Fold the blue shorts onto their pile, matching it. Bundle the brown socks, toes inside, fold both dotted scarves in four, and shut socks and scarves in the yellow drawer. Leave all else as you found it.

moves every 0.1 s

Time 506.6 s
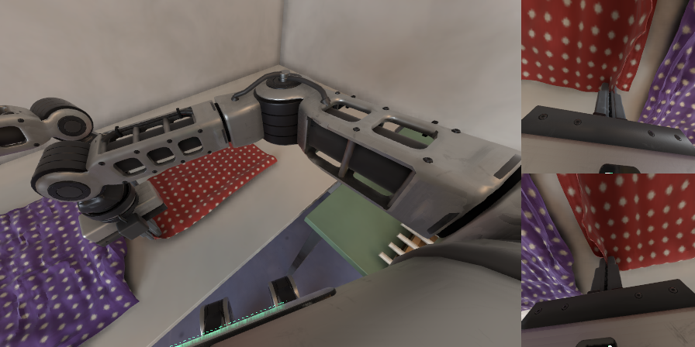C551 R443598285500600500576500565002e510537310 L418600316502600501424502435002e384524255 E483552

R504481503 L505477503501500502500
R504480504501500501500 L505476504501500502500
R504481503 L505478504
R503486502 L504484503500500501500
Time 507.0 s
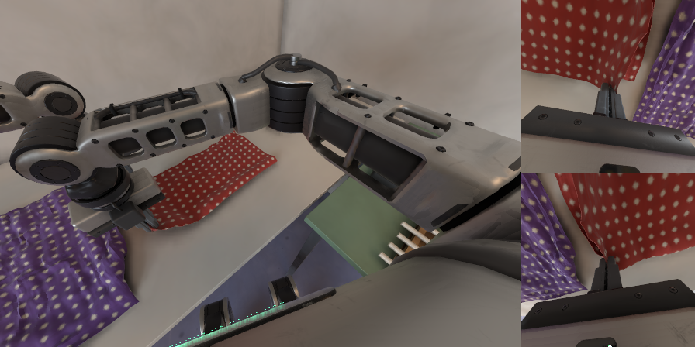C551 R445589287499600501576500565002e513533312 L420590318499600502424501435002e384520256 E483552

R502491502501500500500 L503489502
R501495501 L501494501
hold
hold
hold
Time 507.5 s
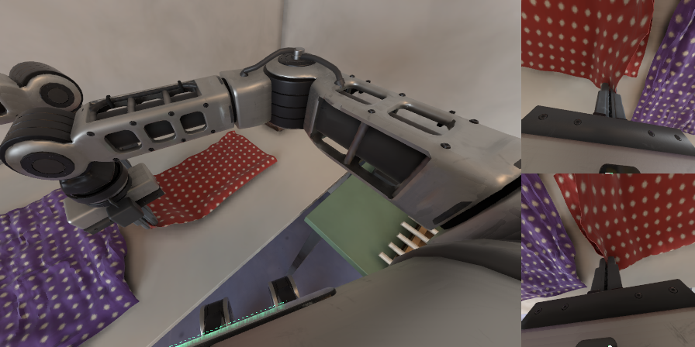C551 R445588287499600502576500565002e513531312 L421587318499600502424501435002e385519256 E483552

R498503499 L498503498
R497507498 L495506495
R495511496499500500500 L492510493e495501492
R493514494 L489513491499500499500e494501490
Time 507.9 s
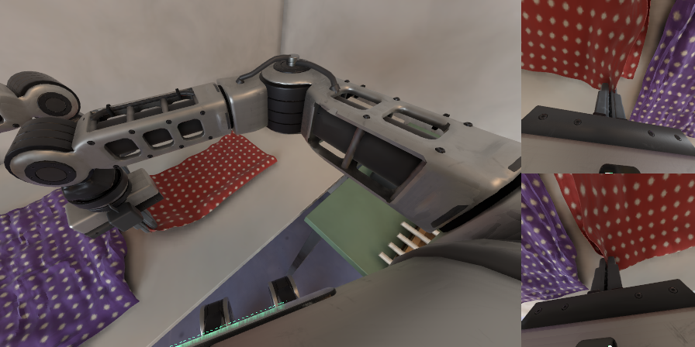C551 R443591286499600501576500565002e512533311 L418591316499600502424501435002e384519254 E483552

R492517493499500499500 L488515489499500498500e492506487
R492518494 L487516488e492509487
R492517494 L488515489500500499500e493508488
R494514495499500500500 L490513491e495506491
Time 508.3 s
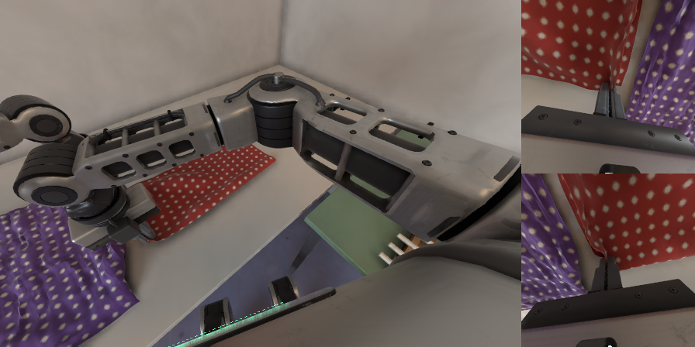C551 R440599283500600500576500565002e508537308 L413598311501600502424502435002e381523249 E483552

R496510496 L492509493e497504494
R497507498 L495506495499500499500e498503496
L497503498e499501498
L499501500500500500500
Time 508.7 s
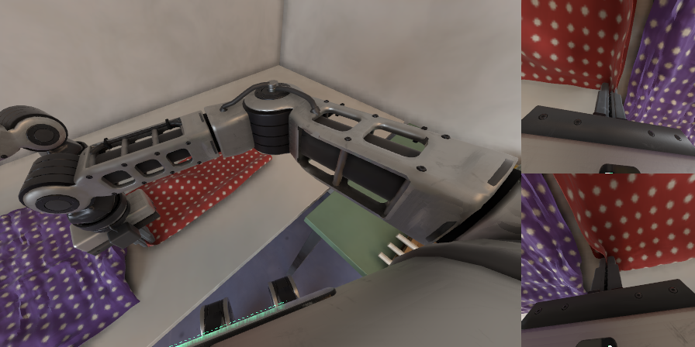C551 R439601283500600500576500565002e507539307 L411600310502600501424502435002e379524247 E483552

hold
hold
L503500501500500500511
L506500502500500500534
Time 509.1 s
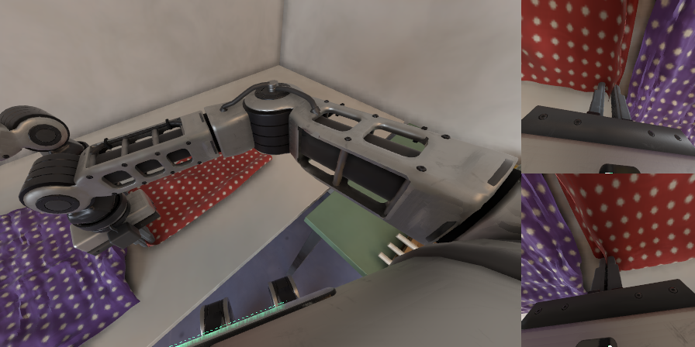C551 R439601283500600500576500565002e507539307 L412600310502600501424502435028e380524248 E483552

L510500504
L512500505500500500510
L511500504
L507500503
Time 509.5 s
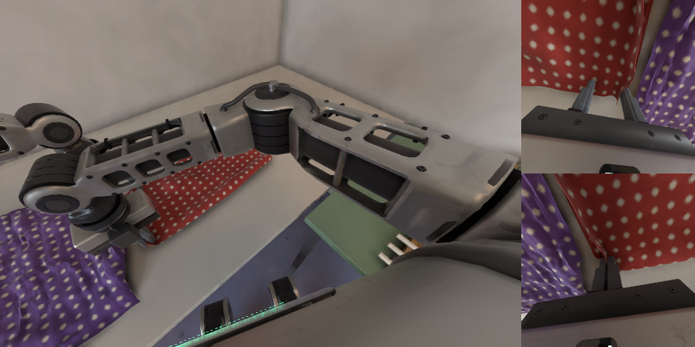C551 R439601283500600500576500565002e507539307 L416600312502600501424502435046e381524251 E483552

L504500502
hold
L500500500
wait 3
L500501500
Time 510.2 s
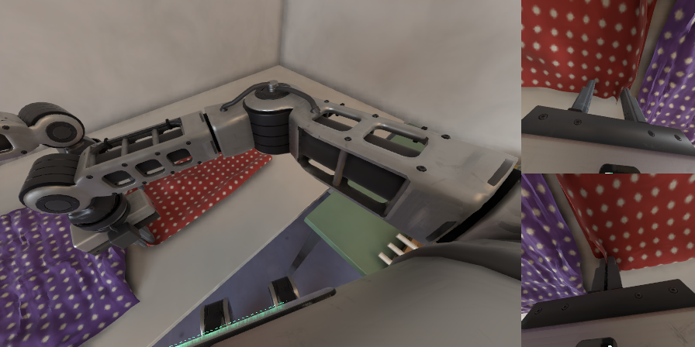C551 R439601283500600500576500565002e507539307 L417600312502600501424502435046e381524252 E483552

L500502500
L500504499
L500506499
L500506499
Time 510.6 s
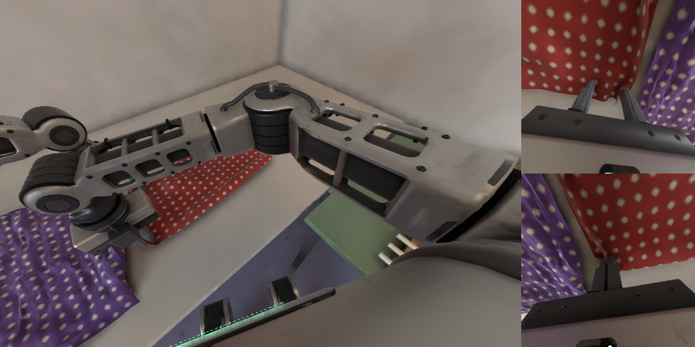C551 R439601283500600500576500565002e507539307 L417602312502600501424502435046e381525252 E483552

L500505500499500501500
L500504500
hold
L499504499
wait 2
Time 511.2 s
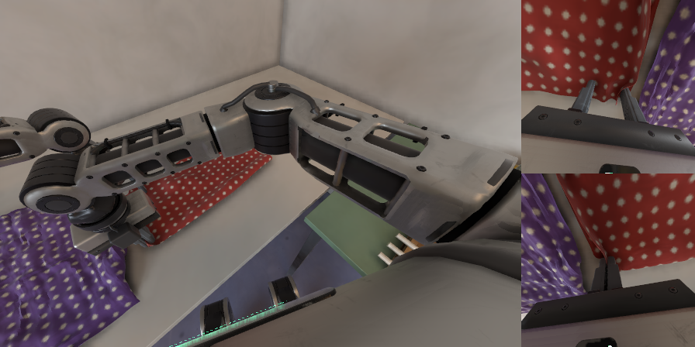C551 R439601283500600500576500565002e507539307 L417603312501600501424501435046e382525252 E483552

L500504499500500500494
L500504500500500500490
hold
L500504499500500499495
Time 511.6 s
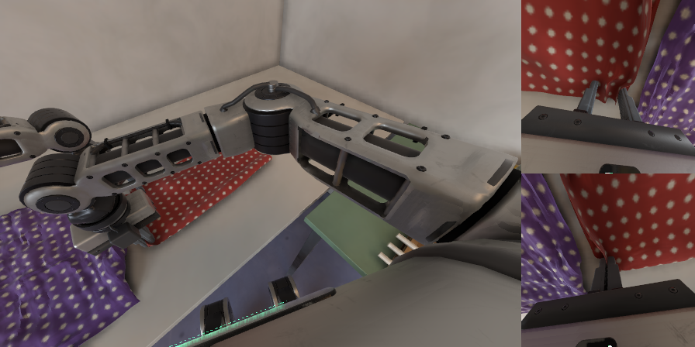C551 R439601283500600500576500565002e507539307 L417603312501600501424501435031e382525253 E483552

hold
L500504499500500500495
hold
L500504500499500499495
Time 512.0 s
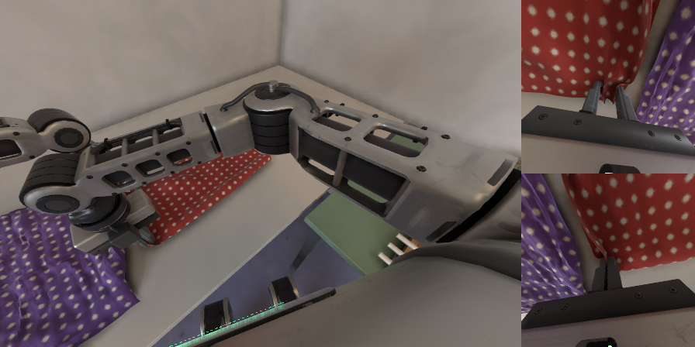C551 R439601283500600500576500565002e507539307 L417603312501600501424501436022e382525252 E483552

hold
L500504500500500500495
hold
hold
hold
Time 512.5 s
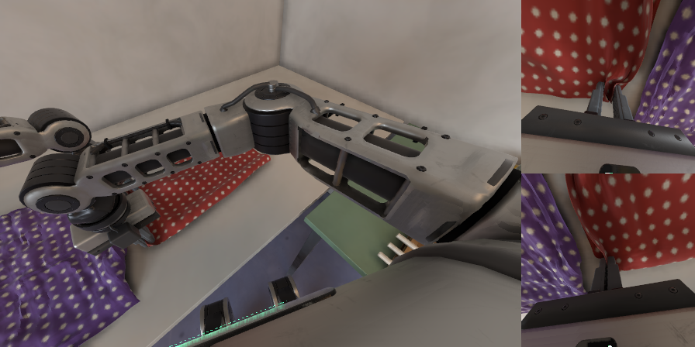C551 R439601283500600500576500565002e507539307 L417603312501600501423502436017e382525253 E483552

L500504499500500499495
L500504499500500499491
hold
L500504499499500500497
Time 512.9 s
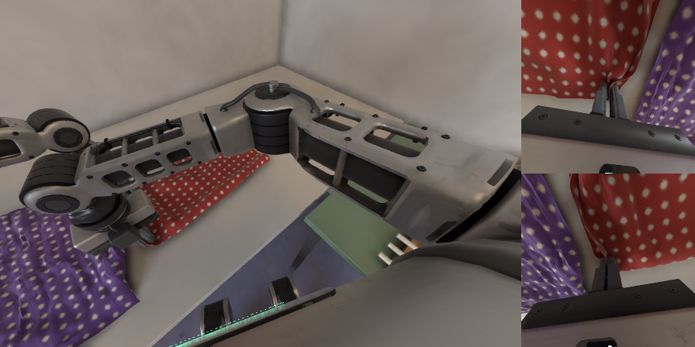C551 R439601283500600500576500565002e507539307 L417603312502600502423502436007e382525252 E483552

hold
L500504500
hold
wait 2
R501496501 L501498501
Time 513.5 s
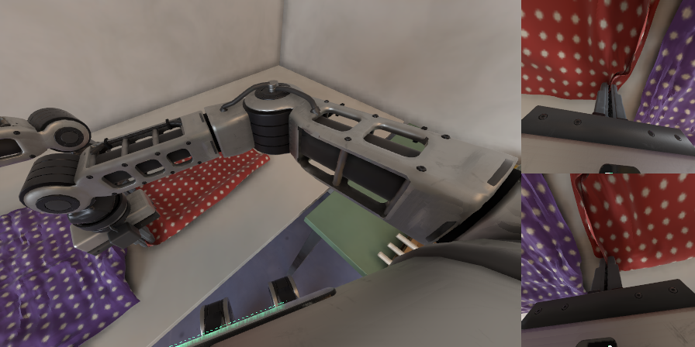C551 R439601283500600500576500565002e507539307 L417603312501600501423502436003e382525253 E483552

R502491502 L503492502500500500500
R504484504501500500500 L504483504501500501500e502489502
R506480505501500501500 L505476505501500502500
R506478505501500501500e507486507 L506474506
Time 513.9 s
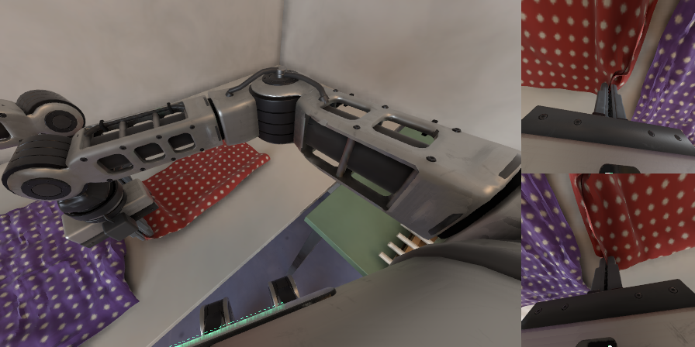C551 R441593284499600501576500564002e509535309 L419594314500600502423501436003e383521253 E483552

R506480504e507486506 L506477506500500501500
R504485503501500500500e505491504 L504482504
R503491503e504494503 L502488503500500501500
R501496501 L501494502
